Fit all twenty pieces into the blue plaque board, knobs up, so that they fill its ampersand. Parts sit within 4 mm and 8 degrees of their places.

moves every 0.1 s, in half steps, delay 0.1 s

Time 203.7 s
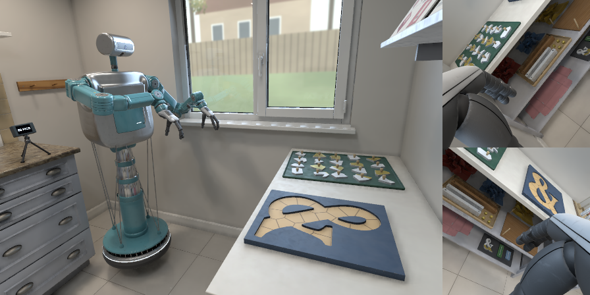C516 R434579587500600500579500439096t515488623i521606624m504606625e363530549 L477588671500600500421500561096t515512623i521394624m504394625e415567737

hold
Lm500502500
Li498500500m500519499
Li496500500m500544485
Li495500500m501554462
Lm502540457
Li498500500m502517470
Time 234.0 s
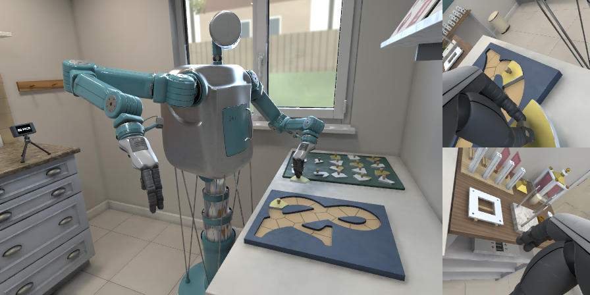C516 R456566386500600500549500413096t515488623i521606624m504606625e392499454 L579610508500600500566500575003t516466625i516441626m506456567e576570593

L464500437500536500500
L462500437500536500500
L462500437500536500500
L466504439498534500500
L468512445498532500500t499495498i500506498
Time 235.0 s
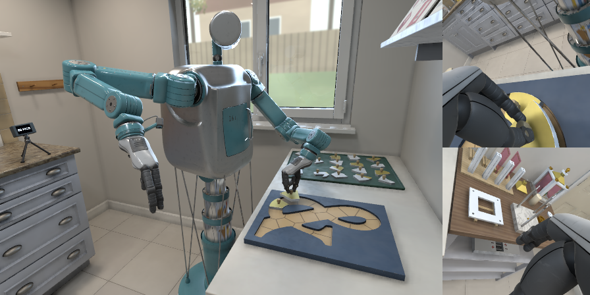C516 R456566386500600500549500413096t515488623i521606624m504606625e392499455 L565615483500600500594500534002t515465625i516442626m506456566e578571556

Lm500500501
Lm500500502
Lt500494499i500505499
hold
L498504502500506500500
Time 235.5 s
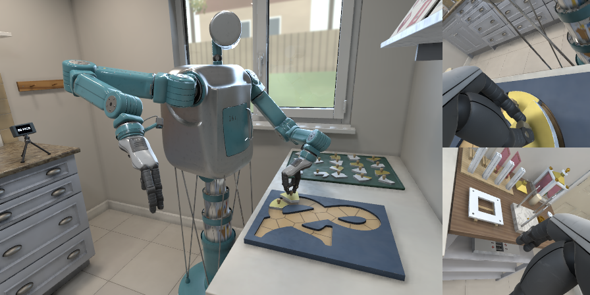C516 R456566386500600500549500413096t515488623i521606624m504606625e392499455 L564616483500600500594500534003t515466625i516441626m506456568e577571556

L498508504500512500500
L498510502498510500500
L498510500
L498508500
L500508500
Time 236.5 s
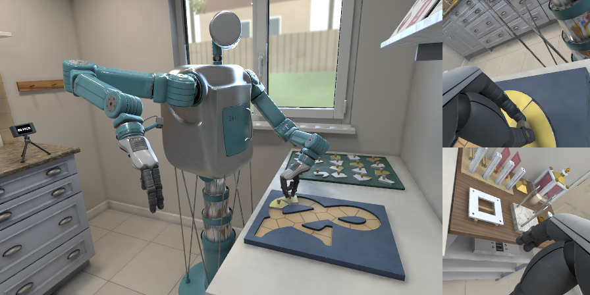C516 R456566386500600500549500413096t515488623i521606624m504606625e392499455 L563620483501600500595499531003t516466625i516442626m506456568e576572556

L500504498500498502500i501506498
Lt500493498m500500499
L500500500500500500500
Lt500494498i501505498
Lt500498500i500502500
Lt500501500i500499500m500500501
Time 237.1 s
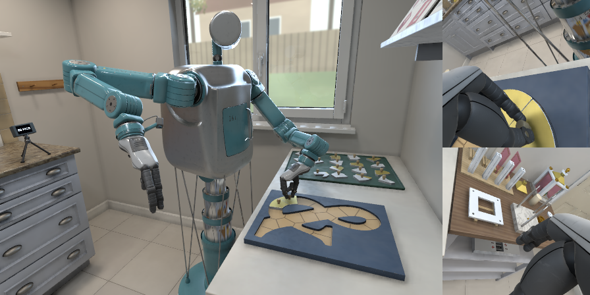C516 R456566386500600500549500413096t515488623i521606624m504606625e392499455 L563621483500600500595500532003t515466625i516442626m506456567e576573557

Lt500502500i500499500
Lt500502500i500498500
Lt500502500i499498500
L500498500t500504500i499495500m500500501
L500492500t500502499m500500502
L500484500i500498499m500500502
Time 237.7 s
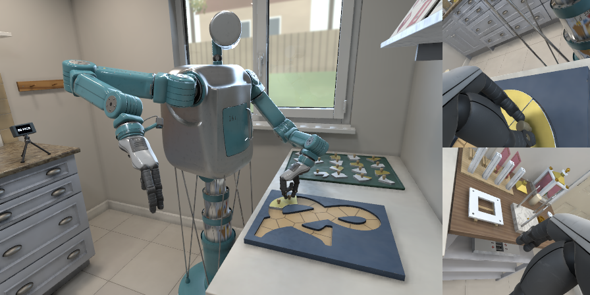C516 R456566386500600500549500413096t515488623i521606624m504606625e392499455 L563620483500600500595500532010t515471625i515437626m507455569e576573557

L500474502m500500502
L502468504500498500500m500500502
L506466516500494500500m500500502
L513470532500488500500m500500502
L522482553500478500500e500508564
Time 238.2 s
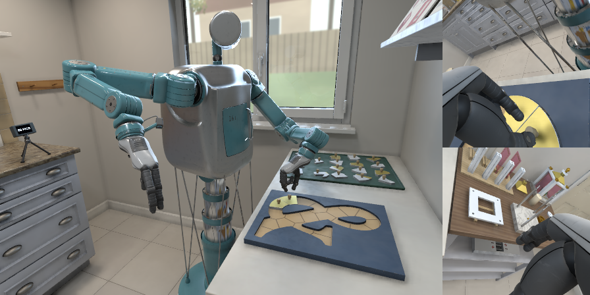C516 R456566386500600500549500413096t515488623i521606624m504606625e392499455 L564613485500600500594500535010t515471624i515436625m507455572e578572559

L528492573500470500500m500500501
L535498589500466500500m500501501
L537500595502464502500
L537500595502464502500m500501501
L537500595500462500500
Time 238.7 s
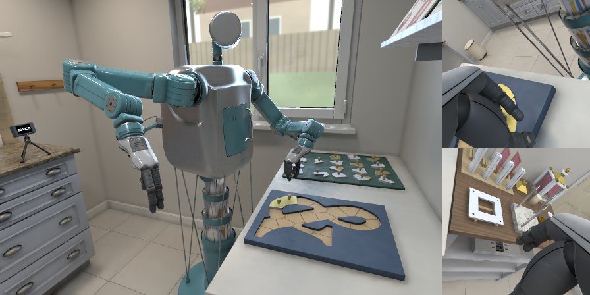C516 R456566386500600500549500413096t515488623i521606624m504606625e392499455 L572611507500600500579500561010t515471624i515436625m507456574e577572584

L537500595500462500500
L537502595500464500500
L537502595500464500500
L537500595500462500500
L537500595502462500500e468428587
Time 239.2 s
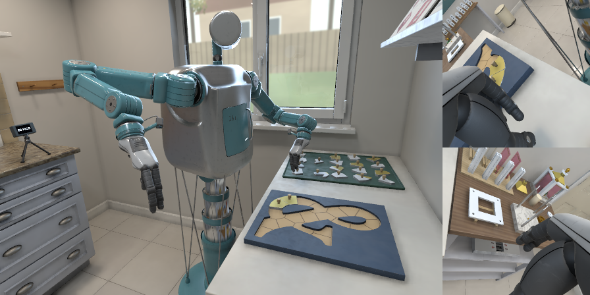C516 R456566386500600500549500413096t515488623i521606624m504606625e392499455 L582611533500600500553500585009t515471624i515436625m507457574e570560614

L537502595502462500500e468422577
L537502595500464500500e466422567
L537500595500464500500e447452552
L537502595502462500500e429484540
L537502599502462500500
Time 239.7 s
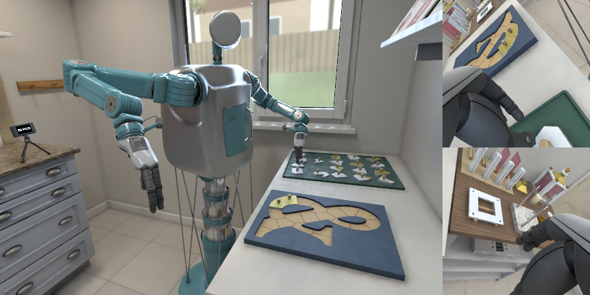C516 R456566386500600500549500413096t515488623i521606624m504606625e392499455 L593611558500600500521500598009t515471624i515436625m507457574e560542633

L535502599502462500500
L535502599502462500500
L535502597502462500500
L537502597500462500500
L537502597500462500500
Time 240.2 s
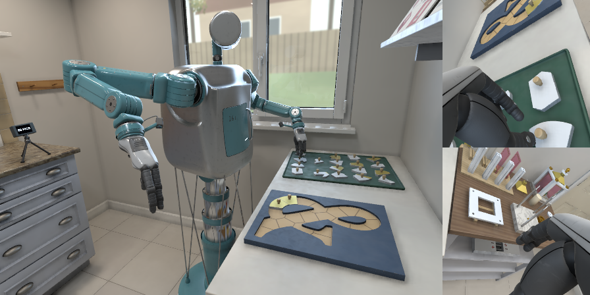C516 R456566386500600500549500413096t515488623i521606624m504606625e392499455 L602611584500600500486500599009t515471624i515436625m507457574e542543639

L537502595502462500500e476498503
L535502595502462502500
L537502595502462500500
L537502595502464500500
L535504591502464500500
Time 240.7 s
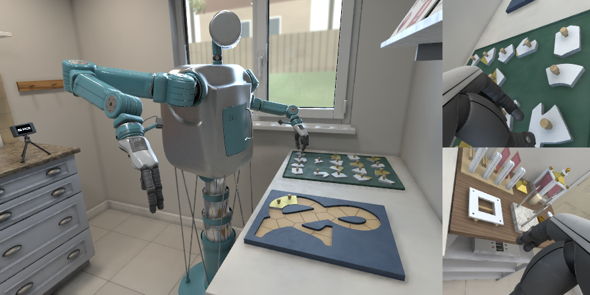C516 R456566386500600500549500413096t515488623i521606624m504606625e392499454 L612611610500600500452500588009t515471624i515436625m507457574e536544639

L530508579500468500500
L526510563500474500500e512500500
L517508540502484500500
L507506522502492500500
L502504508
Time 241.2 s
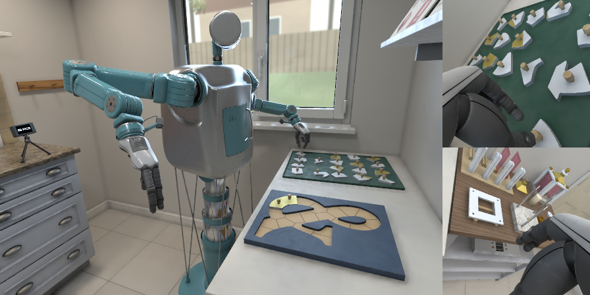C516 R456566386500600500549500413096t515488623i521606624m504606625e392499455 L619613627499600500433500574009t515471624i515436625m507457574e538545638

hold
hold
hold
L502514498
L502526498
L504532498500500498500
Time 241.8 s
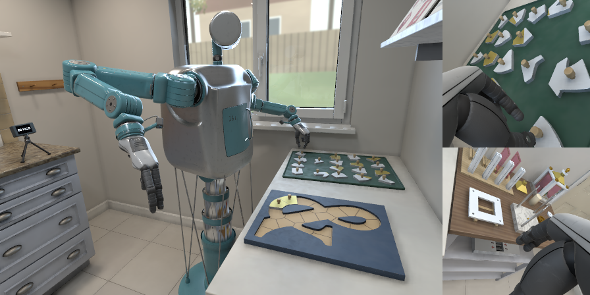C516 R456566386500600500549500413096t515488623i521606624m504606625e392499455 L619614628499600500433500574009t515471624i515436625m507457574e539546638

L502530498
L500526500
L500520500t500498500i500502500
L500512500t500496500i500504500
L500504500i500504500
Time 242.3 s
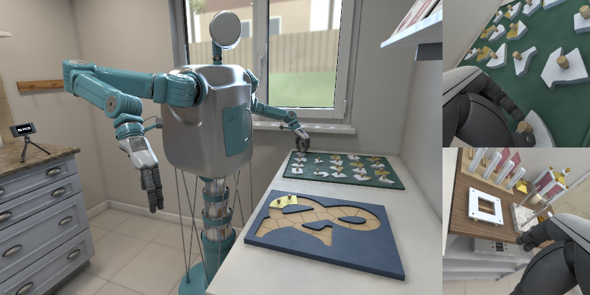C516 R456566386500600500549500413096t515488623i521606624m504606625e392499455 L620622627500600500433500574009t515470624i515437625m507457574e540550636

L500502500t500496500i501504500
Lt500497500i501505500
Lt500501500i500501500
Lt500496499i500504499m500500499
Lt501494498i501505498m500500497
L500498500t501492498i501506498
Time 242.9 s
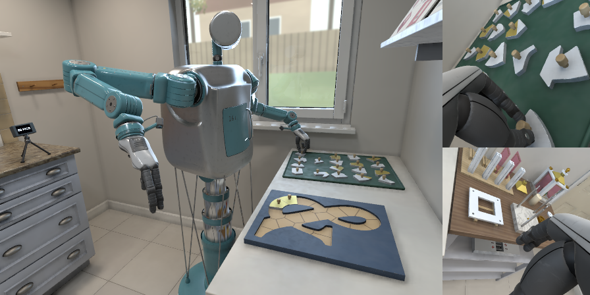C516 R456566386500600500549500413096t515488623i521606624m504606625e392499455 L620622627500600500433500574003t515467624i516441626m507457574e540550635

L500490500i501506498m500500497
L500480500m500500497
L500468496m500500497
L498458492m500500497
L497456474
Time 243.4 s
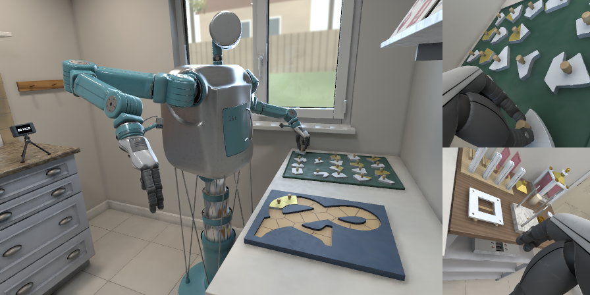C516 R456566386500600500549500413096t515488623i521606624m504606625e392499455 L620617627500600500433500574002t515466624i516442625m507456569e539548636

L495460452m500500497e484472514
L492474424e482490507
L489488404e484510496
L487496394500498500500m500499498e492514494
L489498390
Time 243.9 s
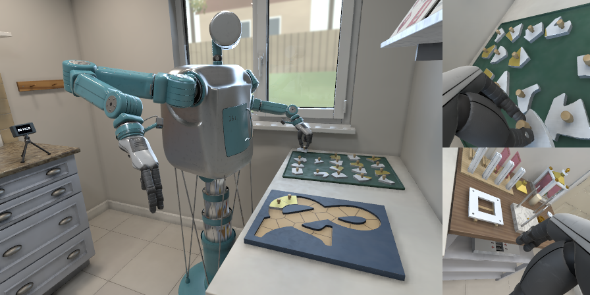C516 R456566386500600500549500413096t515488623i521606624m504606625e392499455 L618610609500600501433500574002t515466624i516442625m507456565e535545638

L487500388
L487500388
L487500388
L489500390498498500500
L489498390
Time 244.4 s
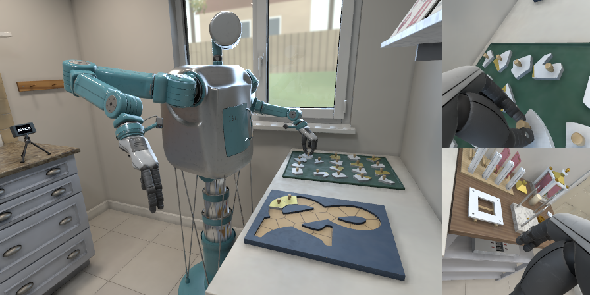C516 R456566386500600500549500413096t515488623i521606624m504606625e392499455 L614610579500600501432500573003t515466624i516442625m507455564e539548637

L487498390
L487500390
L487500388e536562441
L487500388
L487500388498498500500
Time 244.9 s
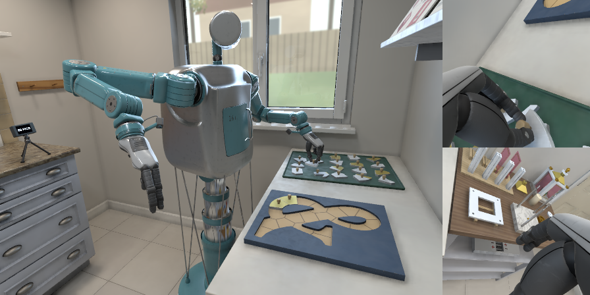C516 R456566386500600500549500413096t515488623i521606624m504606625e392499454 L611610549500600501431500573003t515466624i516442625m507455564e550560626

L487500390
L487498388
L487498388500500500500
L487500388
L487500390
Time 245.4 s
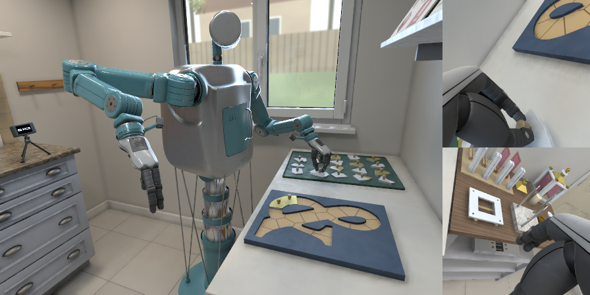C516 R456566386500600500549500413096t515488623i521606624m504606625e392499454 L607610519500600501431500572003t515466624i516442625m507455564e558576602

L487500390
L487500390
L487500390
L487498390500498500500
L487498388e525488409
